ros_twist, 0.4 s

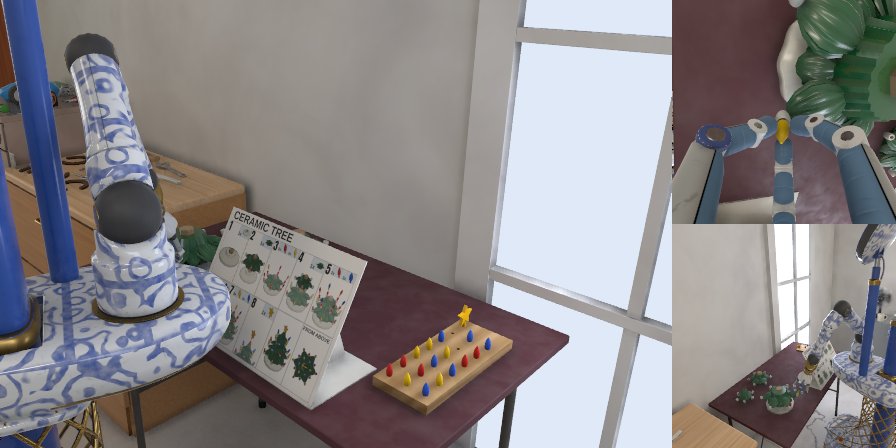R 178 451 835, 23 29 -93, 96 8 26, 14, tips 0 -16 146, 13 7 147, -13 7 147. Base. Camera -10 -1055 1514, 37 85 -37, 92 -39 1

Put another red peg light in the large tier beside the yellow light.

twist: {linear: {x: -0.009, y: -0.014, z: 0.066}, angular: {x: 0.00, y: 0.00, z: 0.00}}
gripper: {position: 0.029}
thumb: {thumb_x: 0.000, thumb_y: -0.014, thumb_z: 0.000}
index: {index_x: 0.015, index_y: 0.009, index_z: 0.000}
middle: {middle_x: -0.015, middle_y: 0.011, middle_z: 0.000}
cmd_vel: {linear: {x: 0.000, y: 0.000}, angular: {z: 0.000}}
